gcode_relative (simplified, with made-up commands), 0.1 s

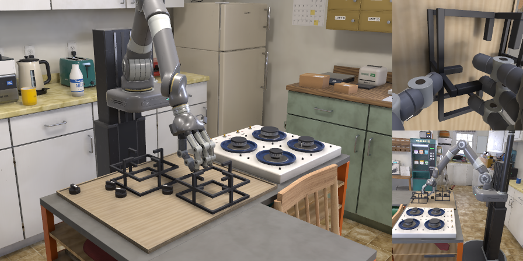R 660 -212 107, 42 -1 -91, 91 -3 42, 45, tips 0 -31 176, 30 27 178, 0 37 179, -30 26 178. Base. Camera 1625 -1164 645, -68 67 -30, 70 71 0

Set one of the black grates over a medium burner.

G91 G1 X0.0 Y0.0 Z0.0 A0.0 B0.0 C0.0 S28.3
M100 (thumb) 0.0 8.1 -3.2
M100 (index) 0.0 -4.4 -1.0
M100 (middle) 0.0 -4.9 -1.2
M100 (ring) 0.0 -4.4 -1.0
